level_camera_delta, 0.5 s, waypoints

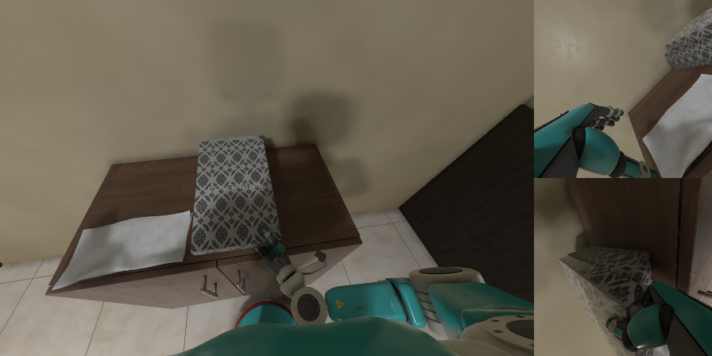R -6 383 156, -55 -45 70, -13 88 46, 0, tips 9 21 81, 13 31 82, 2 30 80, -9 28 80, -19 41 72. L -454 343 35, 14 88 45, 13 44 -89, 63, tips 10 7 81, 14 -69 82, 2 -70 83, -8 -70 80, -18 -68 68. Head -9 52. Camera 496, 0 78 62, 100 0 0

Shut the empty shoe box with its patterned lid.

R500509500504500494500t498511497i500490495m500499499r501498499l501500500 L500500500t500500500i500499500m500500500r500500500l499499500 E501500
